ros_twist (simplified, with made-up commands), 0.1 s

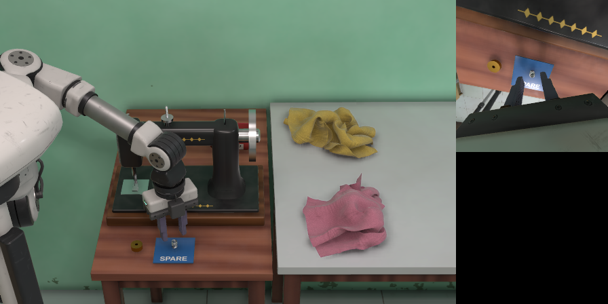R 567 -105 49, 0 0 -100, 87 -49 0, 34. Camera -379 -927 1212, 65 46 -60, 56 -83 -2

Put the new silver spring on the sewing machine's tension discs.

twist: {linear: {x: -0.008, y: -0.008, z: -0.084}, angular: {x: 0.06, y: 0.06, z: 0.00}}
gripper: {position: 0.026}
